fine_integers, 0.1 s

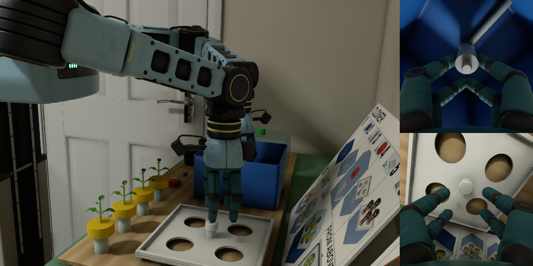R 497 -221 941, 0 0 -100, -25 97 0, 43, tips 19 -30 131, 19 29 131, -19 29 131, -19 -29 131. L 508 40 943, 0 0 -100, 54 -84 0, 21, tips 19 19 130, 19 -19 130, -19 -5 126, -19 6 126. Base. Camera 554 -832 1219, -16 96 -22, 99 17 3
49672,-22061,94096,-3912,31168,7,4320,1857,-2993,13125,1857,2947,13136,-1857,2948,13136,-1857,-2947,13136,50756,4037,94300,30139,8792,44,2145,1891,1913,13014,1857,-1852,13033,-1857,-489,12636,-1857,561,12634,0,0,0

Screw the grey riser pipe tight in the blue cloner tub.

49680,-22088,94090,-3911,31168,-4,4346,1857,-3016,13128,1857,2973,13153,-1857,2973,13153,-1857,-2972,13153,50416,5205,94044,31332,-2051,24,620,1890,-40,12263,1857,1147,11533,-1857,1062,11784,-1857,-989,11784,4,-11,-2
